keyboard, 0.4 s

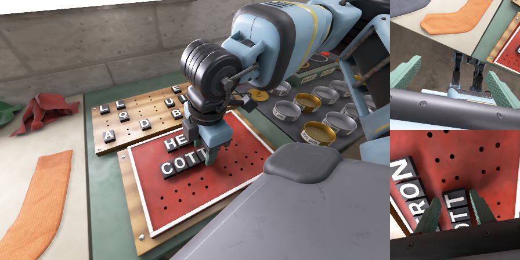R 22 321 219, 0 100 -1, 45 0 -89, 50. L -303 36 -31, 0 100 0, 79 0 61, 110. Base. Head -38 48. Camera 1170, 0 74 67, 100 0 0

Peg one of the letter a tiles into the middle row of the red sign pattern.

R> a23 r18 w6
